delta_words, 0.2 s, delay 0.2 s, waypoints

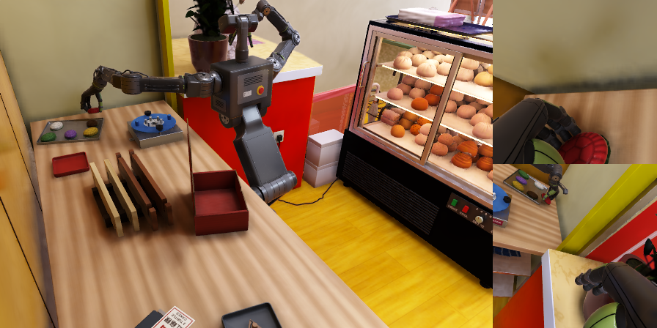R -16 462 2011, -6 100 1, -100 -6 2, 96, tips 15 -12 123, 21 106 124, 4 106 125, -13 107 122, -28 104 102. L -790 764 1764, 1 99 -16, 95 -6 -29, 51, tips 15 -13 125, 21 -78 126, 4 -79 125, -12 -75 122, -28 -90 109. Base. Camera 820, 1 52 85, 100 -3 0

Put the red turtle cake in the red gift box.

R right 1 tipleft 1t500500500r500500500 L right 60 up 10 away 20 tipaway 7 cw 4 close 15t500495499i500504499m500503500r500500500l500500500 B500500500
